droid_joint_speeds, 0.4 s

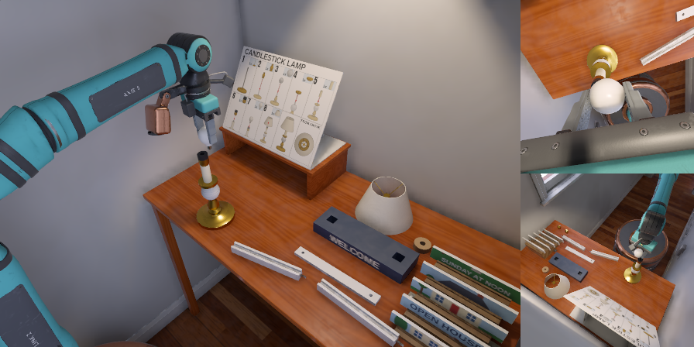R joints -3 -2 91 -1 91 -166, 631 29 309, 0 -1 -100, -20 -98 1, 46. Base. Camera 99 -639 816, 58 53 -61, 63 -78 -8

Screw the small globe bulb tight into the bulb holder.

[-0.08, -0.03, 0.09, -0.01, -0.06, -0.01, 0.67, 0.000, 0.000, 0.000]
